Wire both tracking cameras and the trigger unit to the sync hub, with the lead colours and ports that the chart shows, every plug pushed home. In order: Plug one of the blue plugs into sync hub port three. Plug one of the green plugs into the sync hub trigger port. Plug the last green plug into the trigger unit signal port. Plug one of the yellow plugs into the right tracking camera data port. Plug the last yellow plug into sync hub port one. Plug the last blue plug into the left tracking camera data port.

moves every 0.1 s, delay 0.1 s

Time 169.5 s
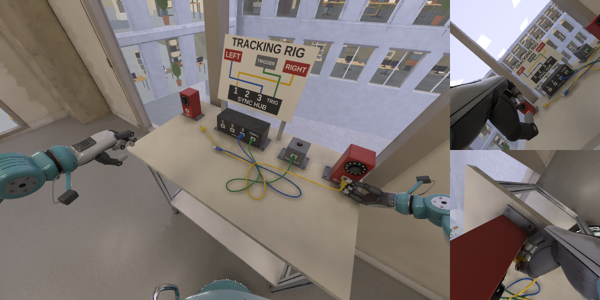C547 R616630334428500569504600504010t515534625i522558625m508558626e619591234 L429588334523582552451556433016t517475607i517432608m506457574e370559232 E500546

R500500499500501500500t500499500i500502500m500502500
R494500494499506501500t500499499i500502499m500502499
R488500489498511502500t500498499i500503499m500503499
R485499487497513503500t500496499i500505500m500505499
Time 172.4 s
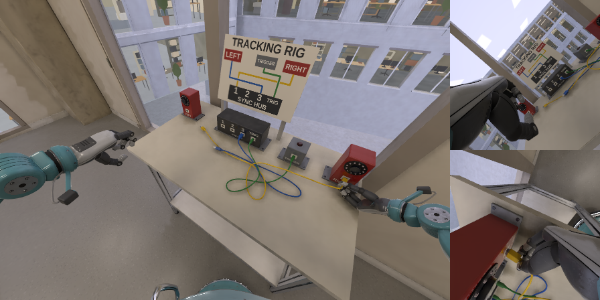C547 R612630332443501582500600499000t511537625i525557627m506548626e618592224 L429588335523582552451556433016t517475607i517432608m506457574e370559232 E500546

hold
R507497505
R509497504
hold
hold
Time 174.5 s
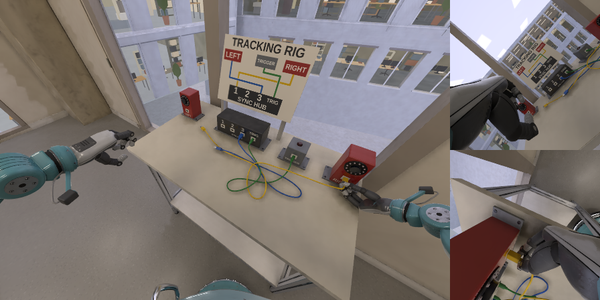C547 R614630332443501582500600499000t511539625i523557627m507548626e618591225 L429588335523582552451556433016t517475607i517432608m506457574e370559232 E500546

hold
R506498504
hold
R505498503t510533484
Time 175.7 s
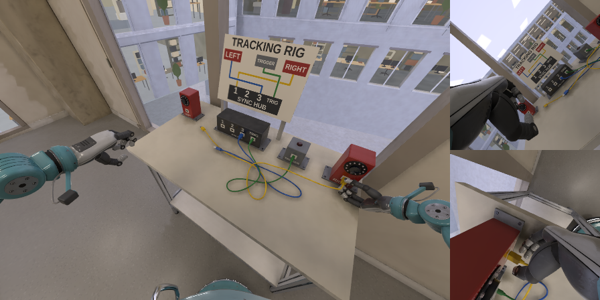C547 R614630331444515582513599490032t516523624i524570625m507568625e624585224 L429589334523582552451556433016t517475607i517432608m506457574e370559232 E500546

R511489482489500484500m499500500
R513483478490499484500t500502500m500499500
R508478482495493486500t500501500
R501475491500488488500
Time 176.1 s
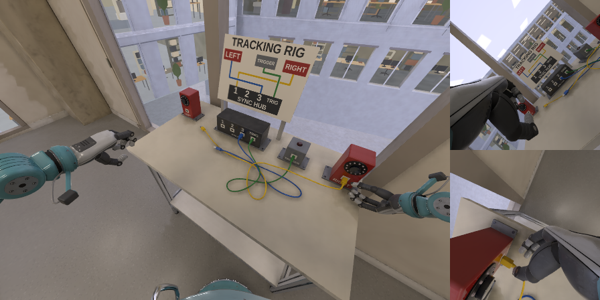C547 R619626325450538578533592477030t515525624i524569625m506569625e629575221 L429588334523582552451556433016t517475607i517432608m506457574e369559232 E500546

R491478499503485488500
R481483504503485488500e507486505
R475488508503485489500
R474491510504485489500
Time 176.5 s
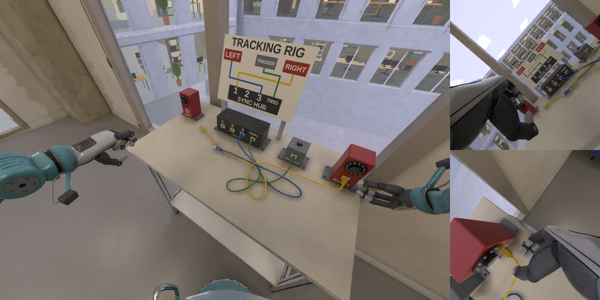C547 R615617323443546568553584488029t515525625i524569625m506568625e632569220 L429588334523582552451556433016t517475607i517432608m506457574e369559232 E500546

R474492511504485488500
R473493511503485488500
R472493511503485489500
R472493511504485489500
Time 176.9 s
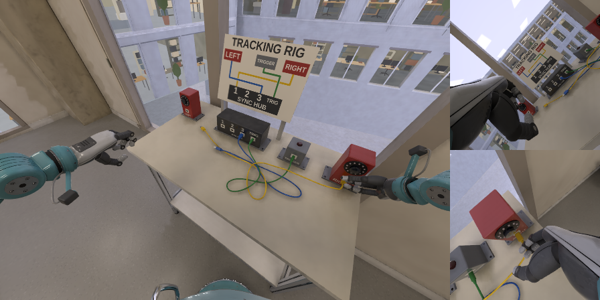C547 R603614327438553557568573506029t515525625i524569625m506568625e635563228 L429589334523582552451556433016t517475607i517432608m506457574e370559232 E500546

R473493510504485489500
R473493510503486489500
R473493511503486488500
R472493511504485488500
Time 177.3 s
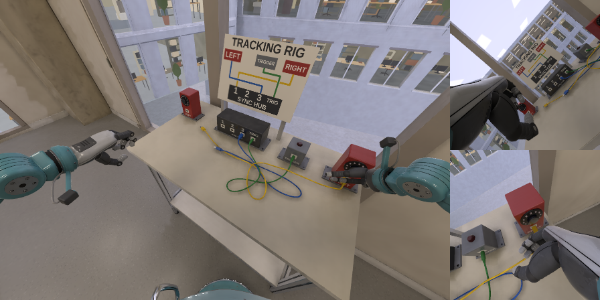C547 R591611330436561546576560526029t515525625i524569625m506568625e636560237 L429589334523582552451556433016t517475607i517432608m506457574e370559232 E500546

R472493511504485489500
R472493511503485489500
R472493511503485488500
R473494510503486489500
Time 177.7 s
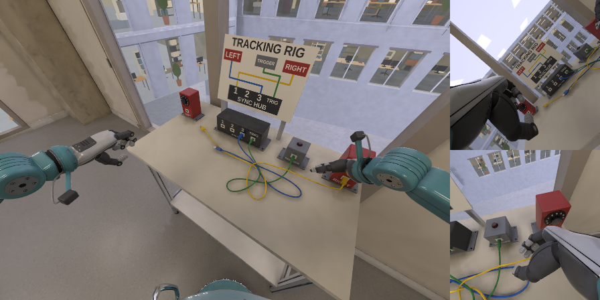C547 R579609335439570536577544546029t515525625i524569625m506568625e631571246 L429589335523582552451556433016t517475607i517432608m506457574e370559232 E500546

R483496506502491494500
R494498502501497498500
hold
hold
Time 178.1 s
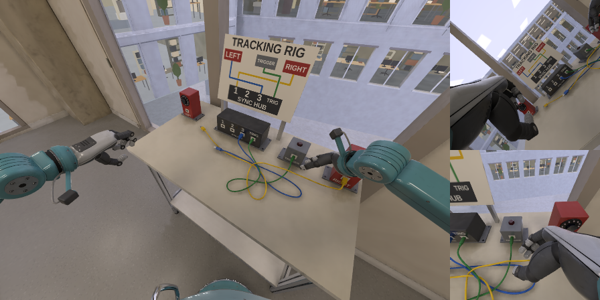C547 R572607337442576530574534557029t515525625i524569625m506568625e627576252 L429588334523582552451556433016t517475607i517432608m506457574e369559232 E500546

hold
B502504499
B505510497
B508516494
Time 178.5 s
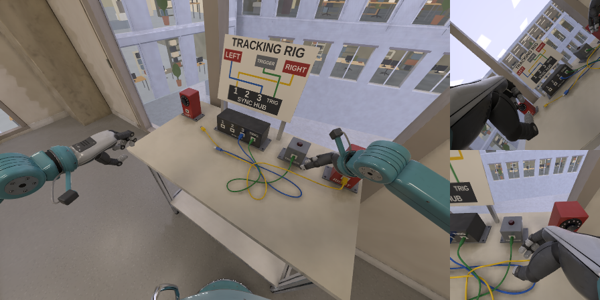C547 R572607337442576530574534557029t515525625i524569625m506568625e626576253 L429588335523582552451556433016t517475607i517432608m506457574e369559232 E500546

B511523492
B515529490
B518535489
B521540487
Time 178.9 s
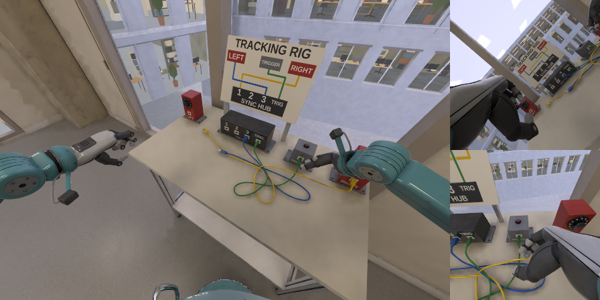C547 R572607337442576530574534557029t515525625i524569625m506568625e628576252 L429588335523582552451556433016t517475607i517432608m506457574e371559230 E500546

B523545485
B525549483
B527553482
B529556481
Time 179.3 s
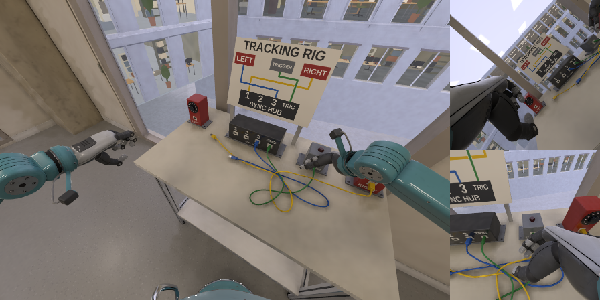C547 R572607337442576530574534557029t515525625i524569625m506568625e626576252 L429588335523582552451556433016t517475607i517432608m506457574e369559232 E500546

B531558480
B532560480
B532561479
B532561479
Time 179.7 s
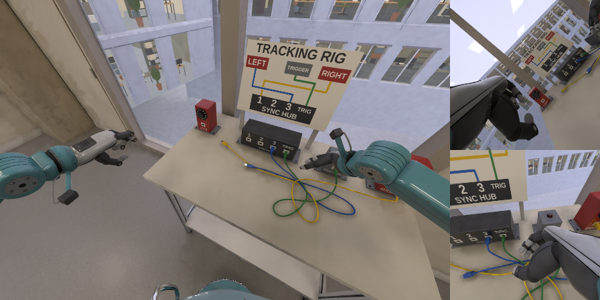C547 R572607337442576530574534557029t515525625i524569625m506568625e627576252 L429589334523582552451556433016t517475607i517432608m506457574e370559232 E500546

B532561479
B531560480
B530558481
B529555481
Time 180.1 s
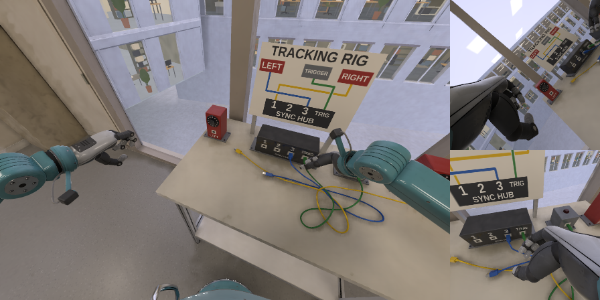C547 R572607337442576530574534557029t515525625i524569625m506568625e627576252 L429589334523582552451556433016t517475607i517432608m506457574e370559232 E500546

B527552482
R501501500 B525548484
B522544485
B520539487
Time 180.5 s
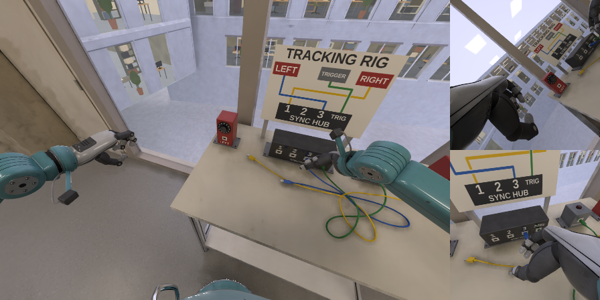C547 R572607337442576530574534557029t515525625i524569625m506568625e629576252 L429589334523582552451556433016t517475607i517432608m506457574e372559230 E500546

B517534489
B514528491
B511521492
B508515495
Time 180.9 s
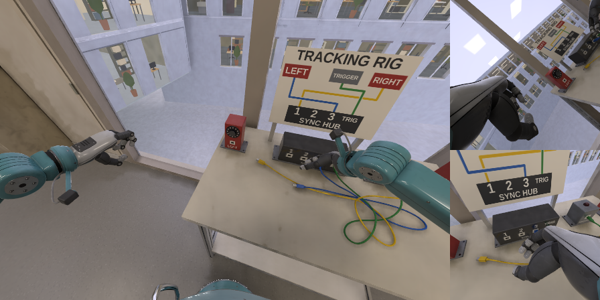C547 R572607337442576530575534557029t515525625i524569625m506568625e627576252 L429589334523582552451556433016t517475607i517432608m506457574e370559232 E500546

B504508497
hold
hold
hold
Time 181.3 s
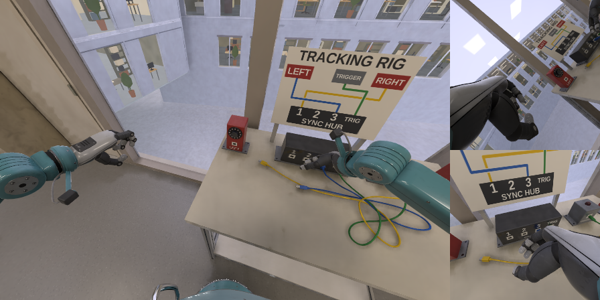C547 R572607337442576530575534557029t515525625i524569625m506568625e627576252 L429589334523582552451556433016t517475607i517432608m506457574e370559232 E500546

hold
hold
hold
hold
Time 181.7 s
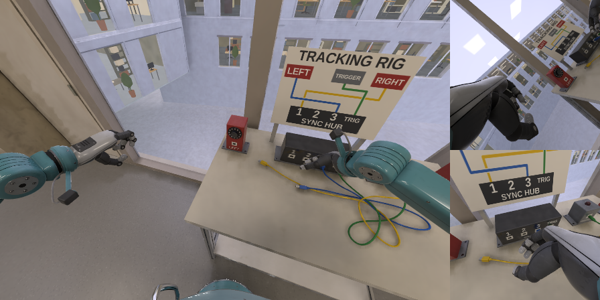C547 R572607337442576530574534557029t515525625i524569625m506568625e627576252 L429589334523582552451556433016t517475607i517432608m506457574e370559232 E500546

R492508512501496494500
R483515524502492488500
R478518530502490485500
R478519530502489485500
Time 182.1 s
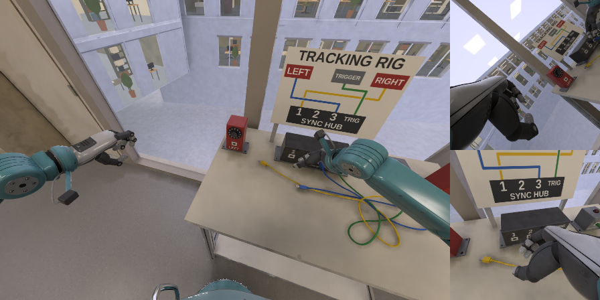C547 R566613345451583526573523565029t515525625i524569625m506568625e619582261 L429589334523582552451556433016t517475607i517432608m506457574e370559231 E500546

R478520529503489485500
R479521527503490485500
R481522522503491486500
R484521517502492488500
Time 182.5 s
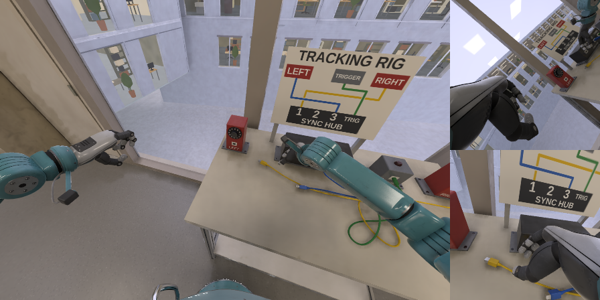C547 R558622356466591523564505576029t515525625i524569625m506568625e607587272 L429589334523582552451556433016t517475607i517432608m506457574e370559232 E500546

R491514509501495493500
R497505503501498498500
hold
R501500499
